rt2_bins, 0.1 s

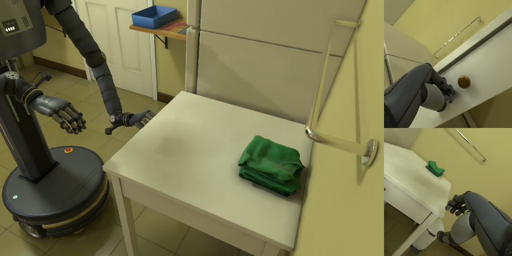R 469 -185 884, 44 1 -90, 90 3 44, 51, tips 15 14 125, 21 80 125, 4 80 125, -13 80 122, -28 83 110. L 614 90 721, 93 -8 -37, -37 3 -93, 0, tips 12 -37 123, 21 -44 124, 4 -47 123, -12 -51 122, -27 -53 110. Base. Camera 1050 -684 1422, -27 74 -61, 93 36 4

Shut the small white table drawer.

0 128 128 128 128 128 128 118 128 128 128 128 128 128 128 128 128 128 128 128 128 128 128 129 128 128 128 128 128 255 128 128 128 128 128 128 128 128 128 128 128 128 128 128 128 128 128 128
